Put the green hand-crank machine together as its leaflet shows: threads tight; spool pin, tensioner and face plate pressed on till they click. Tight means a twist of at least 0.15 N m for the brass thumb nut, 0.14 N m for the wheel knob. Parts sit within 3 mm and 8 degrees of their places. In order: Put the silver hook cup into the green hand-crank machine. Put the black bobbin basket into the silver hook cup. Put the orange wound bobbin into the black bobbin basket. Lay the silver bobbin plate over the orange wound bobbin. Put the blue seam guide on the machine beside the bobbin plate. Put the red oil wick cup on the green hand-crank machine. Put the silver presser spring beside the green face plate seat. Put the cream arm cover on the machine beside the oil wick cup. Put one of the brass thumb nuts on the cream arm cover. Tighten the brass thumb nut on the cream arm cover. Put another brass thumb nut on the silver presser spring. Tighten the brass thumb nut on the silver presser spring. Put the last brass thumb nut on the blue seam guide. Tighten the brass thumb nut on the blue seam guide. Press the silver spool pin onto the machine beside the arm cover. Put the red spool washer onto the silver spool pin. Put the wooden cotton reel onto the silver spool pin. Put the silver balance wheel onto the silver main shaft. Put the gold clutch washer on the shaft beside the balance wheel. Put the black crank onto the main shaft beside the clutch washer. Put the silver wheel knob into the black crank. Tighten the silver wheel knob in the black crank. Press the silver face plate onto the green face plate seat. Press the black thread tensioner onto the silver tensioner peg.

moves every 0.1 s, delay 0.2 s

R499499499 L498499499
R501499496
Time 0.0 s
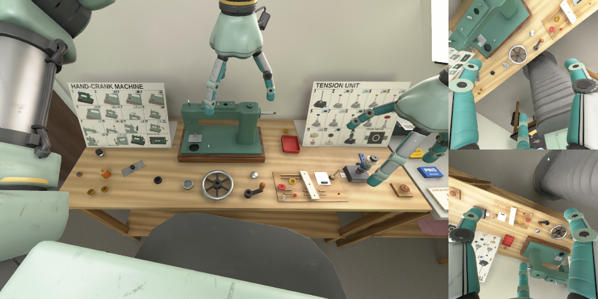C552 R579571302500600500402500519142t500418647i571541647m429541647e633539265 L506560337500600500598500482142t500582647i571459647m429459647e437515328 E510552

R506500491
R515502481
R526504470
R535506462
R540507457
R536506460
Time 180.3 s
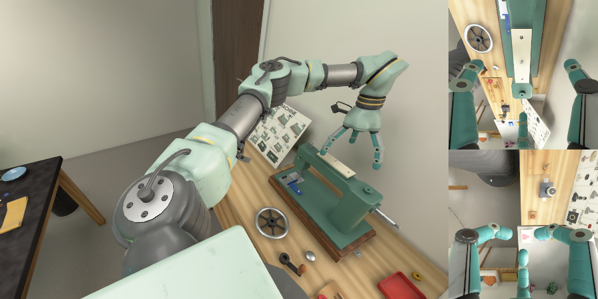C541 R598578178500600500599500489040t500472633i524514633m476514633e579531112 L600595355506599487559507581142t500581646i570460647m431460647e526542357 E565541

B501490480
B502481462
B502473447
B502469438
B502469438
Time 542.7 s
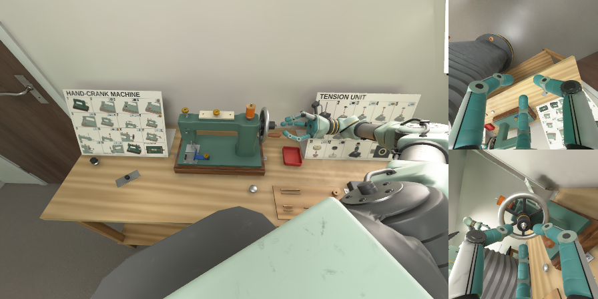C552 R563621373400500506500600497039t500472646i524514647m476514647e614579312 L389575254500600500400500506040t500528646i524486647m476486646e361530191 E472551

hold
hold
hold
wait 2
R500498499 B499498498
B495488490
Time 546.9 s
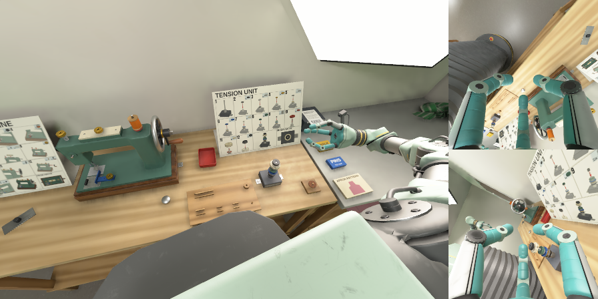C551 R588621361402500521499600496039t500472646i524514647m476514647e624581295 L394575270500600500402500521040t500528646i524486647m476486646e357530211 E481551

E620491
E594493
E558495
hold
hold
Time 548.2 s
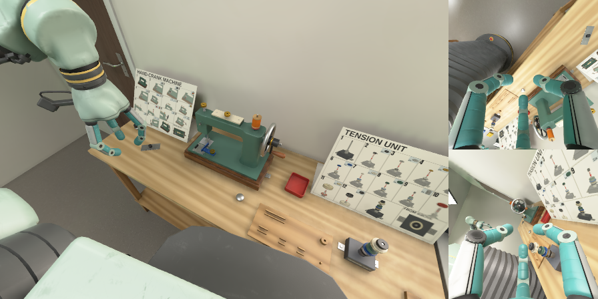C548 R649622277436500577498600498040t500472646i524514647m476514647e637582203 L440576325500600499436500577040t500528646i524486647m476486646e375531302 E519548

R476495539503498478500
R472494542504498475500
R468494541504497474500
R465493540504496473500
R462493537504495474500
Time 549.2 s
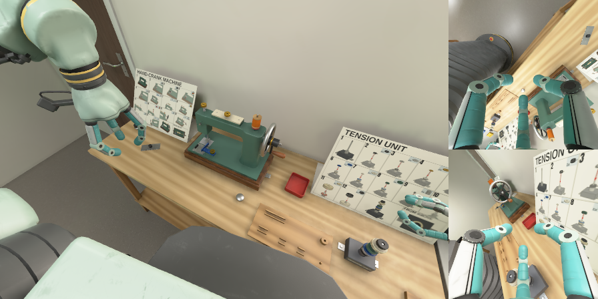C548 R629620304438531572552585508044t500470646i526515647m474515647e639573202 L440576325500600499436500577040t500528646i524486647m476486646e375531302 E519548

R451491523503490475500
R450491521503489476500
R449491519503489476500e502495527
R449492517503488476500e502494530
R448493516502487477500
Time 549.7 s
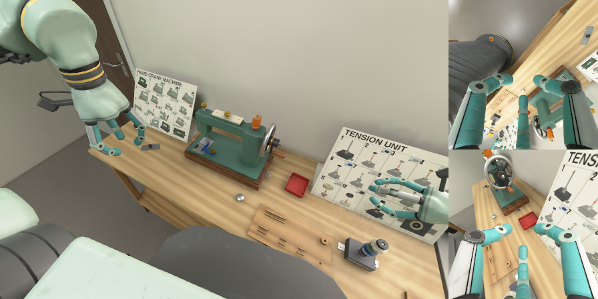C548 R611618314443549566576563518044t500470646i526515647m474515647e640571207 L440576325500600499436500577040t500528646i524486647m476486646e375531302 E519548

R448494515502486477500
R448495514501486478500
R448496513501485478500
R448497512500485478500
R448498512500484478500
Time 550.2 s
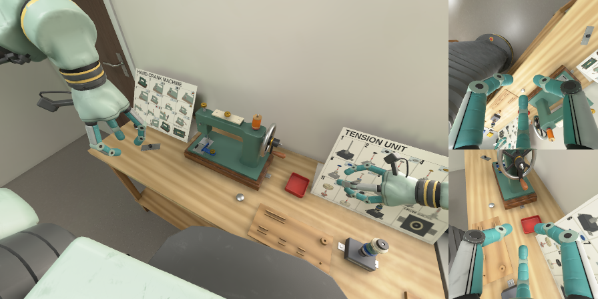C548 R591617321450565558587537534044t500470646i526515647m474515647e641569220 L440576325500600499436500577040t500528646i524486647m476486646e375531302 E519548

R448500512500484478500
R448502511499483479500
R447504510498482480500
R448506510498482481500
R448509509498481481500
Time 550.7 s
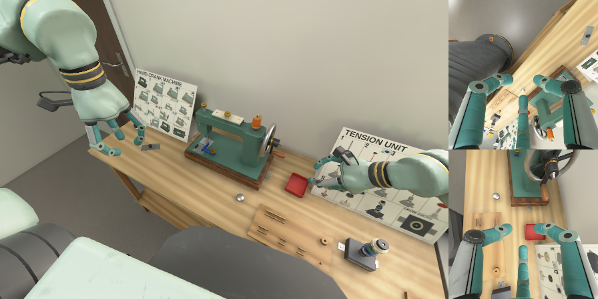C548 R571617326460578547584512552044t500470646i526515647m474515647e637569242 L440576325500600499436500577040t500528646i524486647m476486646e375531302 E519548

R449512509497481482500
R450516508496480482500
R451519509496480483500
R453522508496479484500
R455525508495479484500
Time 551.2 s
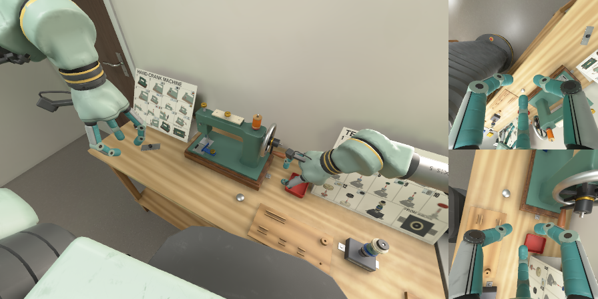C548 R551622330470589535569495572044t500470646i526515647m474515647e625566267 L440577325500600499436500577040t500528646i524486647m476486646e376531302 E519548

R457528507495479485500
R459532506494479486500
R462535506493478487500
R464537506493478487500
R467539506492478488500
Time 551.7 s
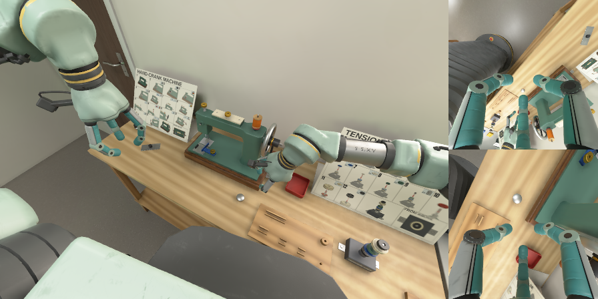C548 R534633333482596521544489589044t500470646i526515647m474515647e606564288 L440577325500600499436500577040t500528646i524486647m476486646e376531302 E519548

R468541506492478488500
R472542505492479489500
R475541504493480491500
R482536503494485493500
R489529501496490496500
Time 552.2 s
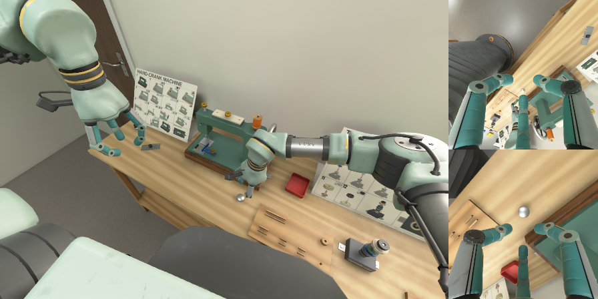C548 R521649336494600506515495599044t500470646i526515647m474515647e583567299 L441577325500600499436500577040t500528646i524486647m476486646e376531302 E519548

R495520500
R498512499
R500505499500499500500
hold
hold
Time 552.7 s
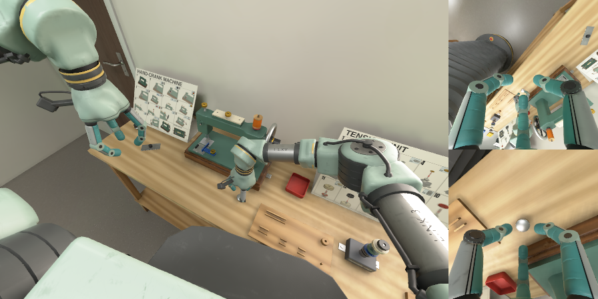C548 R517660337500600500500500600044t500470646i526515647m474515647e571573302 L441577325500600499436501577040t500528646i524486647m476486646e376531302 E519548

hold
R500499498
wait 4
R502499499
hold
hold
hold
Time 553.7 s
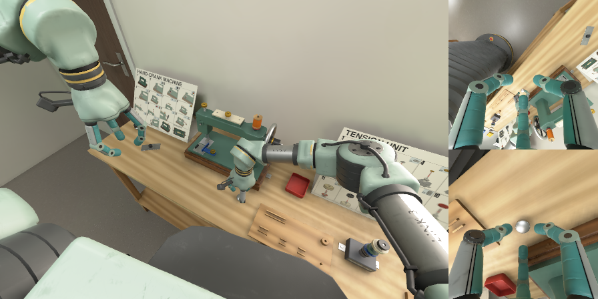C548 R517661337500600500500500600044t500470646i526515647m474515647e571574302 L441577325500600499436501577040t500528646i524486647m476486646e376531302 E519548

hold
R501501498
R502506498
R503513498
R503520499501500500500
R503523499
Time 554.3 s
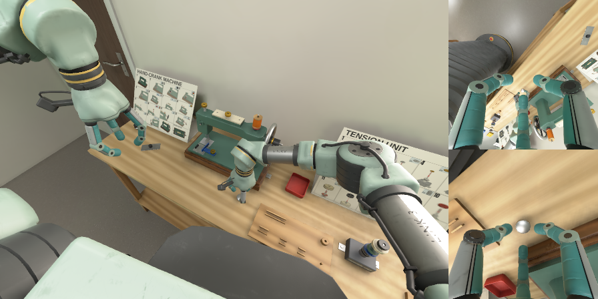C548 R517662337500600499500501600044t500470646i526515647m474515647e571574302 L441577325500600499436501577040t500528646i524486647m476486646e376531302 E519548

R502523499
R502517499
R501512499
R501506499
hold
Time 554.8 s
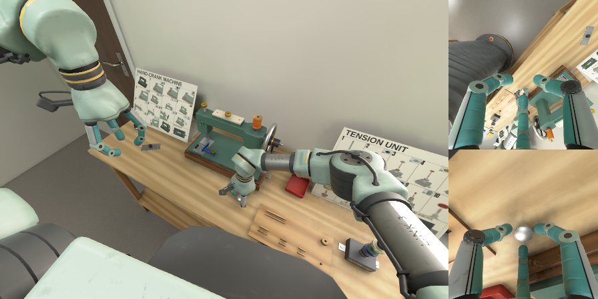C548 R518671337500600500500500600044t500470646i526515647m474515647e570580300 L441577325500600499436501577040t500528646i524486647m476486646e376531302 E519548

hold
hold
R500499498t500505500i495497500m505497500
hold
Rt500505500i495497500
Rt500505500i495497500m505497500
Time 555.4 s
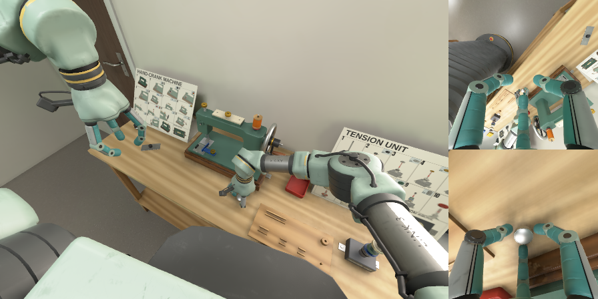C548 R518672337500600500500500600039t500473646i524514647m476514647e569581300 L441577325500600499436501577040t500528646i524486647m476486646e376531302 E519548

Rt500504500i495497499m505497500
Rt500499500i499499499m505497500
Rt500503499i495497498m504498498
Rt500507497i490494496m508496496
Rt500511496i486492494m511494494
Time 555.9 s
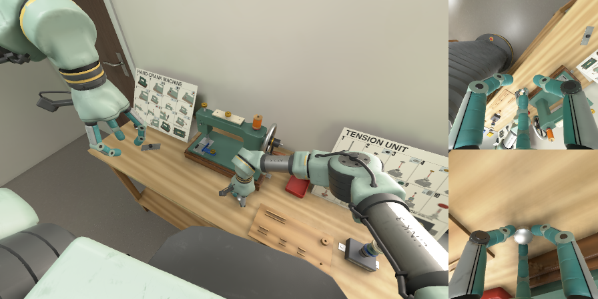C548 R518672337500600500500500600031t500476647i521512647m481511647e569581300 L441577325500600499436501577040t500528646i524486647m476486646e376531302 E519548

Rt500511496i486492493m512493494
hold
hold
R501497499
R501494499i488491494
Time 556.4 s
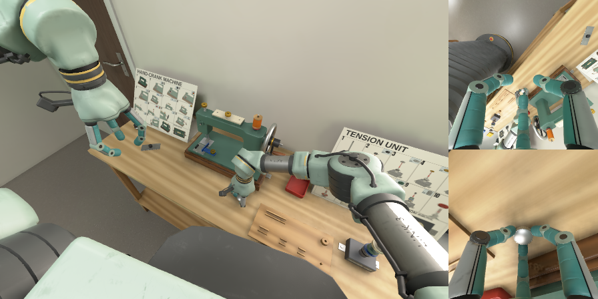C548 R518672337500600500500500600028t500477646i519512646m482510646e569581300 L441577325500600499436501577040t500528646i524486647m476486646e376531302 E519548

R501487499
R501480498501502501500
R502473497502506504500
R504468496503510507500
R506466495504515511500
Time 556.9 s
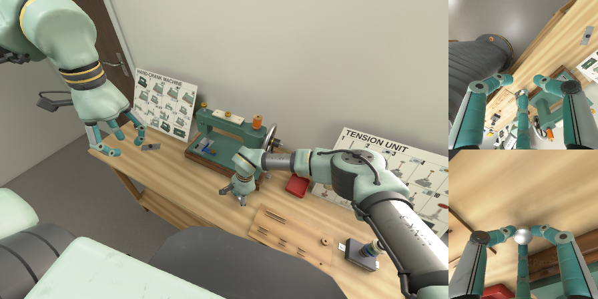C548 R518669337500600501501499600028t500477647i520511646m482510646e570579300 L441577325500600499436501577040t500528646i524486647m476486646e376531302 E519548

R507466494505518513500
R508467493505521515500e545500484
R508468493505521516500e543504482
R509468493504521516500e543506479
R510468494503521517500
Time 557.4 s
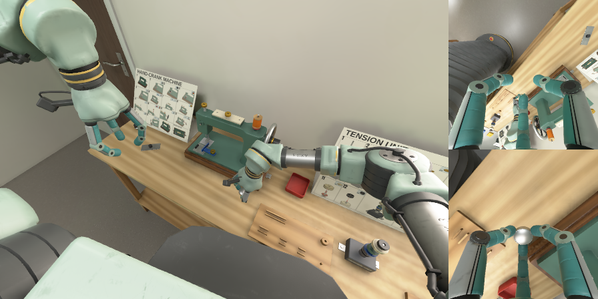C548 R520656336486599508523495597028t500477647i520511646m482510646e584575298 L441576325500600499436501577040t500528646i524486647m476486646e376531302 E519548

R512468494502521517500
R513469494502520518500
R514470494501520518500
R515470495500519519500
R516471496499519519500
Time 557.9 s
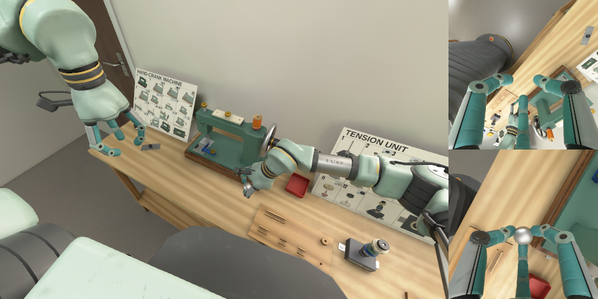C548 R523645334468593519550500587028t500477647i520511646m482510646e600577288 L441576325500600499436501577040t500528646i524486647m476486646e376531302 E519548

R518472496498519519500
R520473497498518520500
R522474497497518520500
R523476498497517521500i489491495
R524477500496517521500
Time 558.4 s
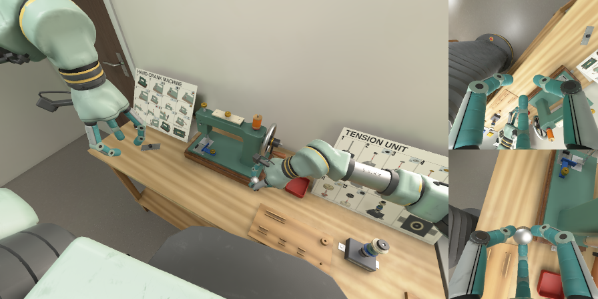C548 R529634333451582528568516571028t500477647i520511646m482510646e613581276 L440576325500600499436501577040t500528646i524486647m476486646e376531302 E519548

R526479501496516521500
R527481502495515521500
R528483502494514522500
R528484504494514522500
R529485505493513523500
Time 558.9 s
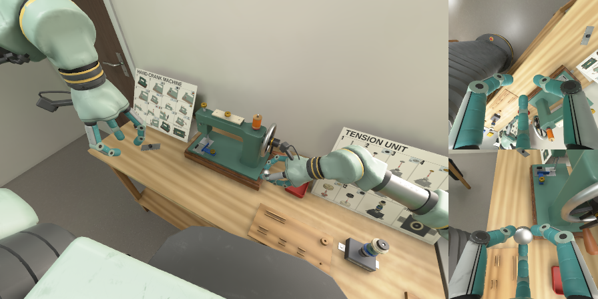C548 R538625334437568537574540554028t500477646i520511647m482510646e622586262 L440576325500600499436501577040t500528646i524486647m476486646e376531302 E519548

R529486507493513523500
R530488508492512523500
R529489510492511523500
R529492512491510523500
R528493513491509524500
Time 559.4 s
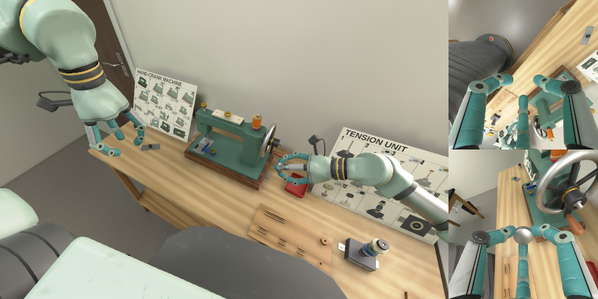C548 R548620337425551543566566536028t500477646i520511647m482510646e626591250 L440576325500600499436501577040t500528646i524486647m476486646e375531302 E519548

R527496515491509524500
R526498517491508524500
R524501519491507524500
R523503521490506525500
R520505522490505525500
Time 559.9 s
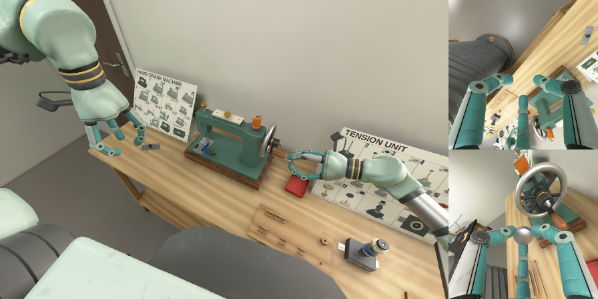C548 R559618343418531547544587520028t500477646i520511647m482510646e624598246 L440576325500600499436501577040t500528646i524486647m476486646e375531302 E519548

R518507523490504525500
R515509524490503523500
R510510523491502521500
R503508521493502517500
R496505517495501512500
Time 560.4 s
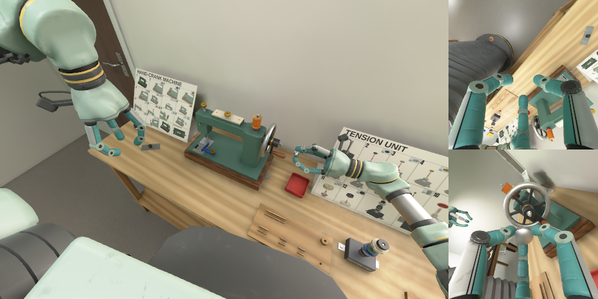C548 R566620352414510549514599505028t500477646i520511647m482510646e617605251 L440576325500600499436500577040t500528646i524486647m476486646e375531302 E519548

R494501511
R494499506
hold
hold
hold
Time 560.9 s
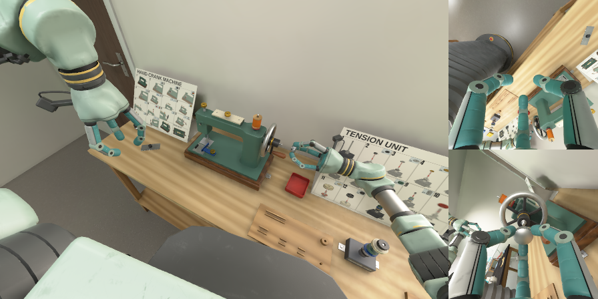C548 R566622358413501550501600500028t500477646i520511647m482510646e610608259 L440576325500600499436501577040t500528646i524486647m476486646e376531302 E519548

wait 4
R499499499
R497499500t500511495i488492494m510493494
R495499501
R494499501
R494498501
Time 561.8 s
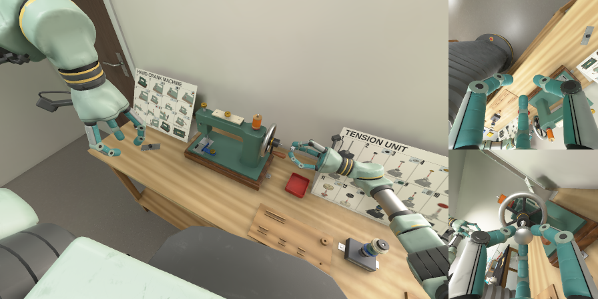C548 R565622358413501550501600500028t500478646i520511647m482510646e609608259 L440576325500600499436501577040t500528646i524486647m476486646e375531302 E519548

R493498501
R493499502
R493499502
R493499502
R493499502
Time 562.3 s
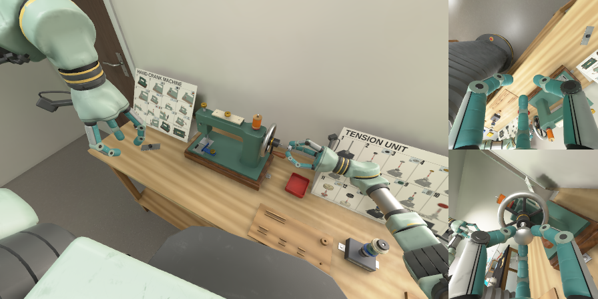C548 R562622360413501550501600500028t500478646i520512647m481510646e608608260 L440576325500600499436501577040t500528646i524486647m476486646e375531302 E519548

R493499502
R493499502
R493498502500500501500
R493498502
R493498502
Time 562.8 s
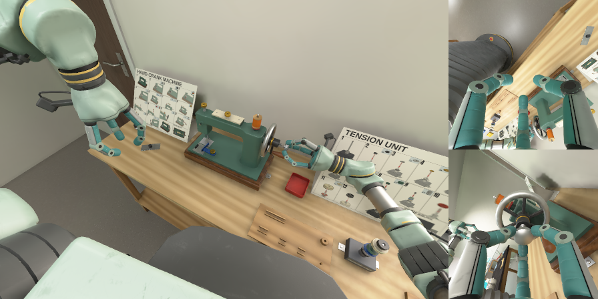C548 R560622361413501550501600500028t500478646i520512647m481510646e606609262 L440576325500600499436501577040t500528646i524486647m476486646e375531302 E519548

R493498502
R493499502
R493499502
R493499502
R493499502i489491495m511494496
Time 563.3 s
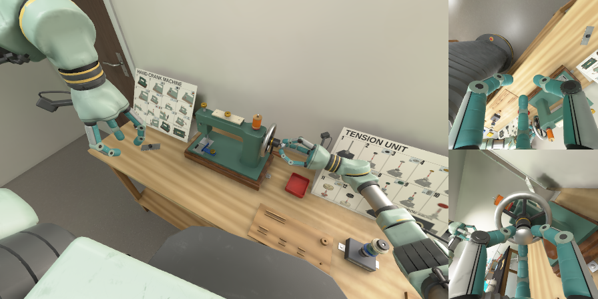C548 R557622363413500550500600500028t500478646i520512647m481510646e605609263 L440576325500600499436501577040t500528646i524486647m476486646e375531302 E519548

R500498498
hold
hold
hold
hold
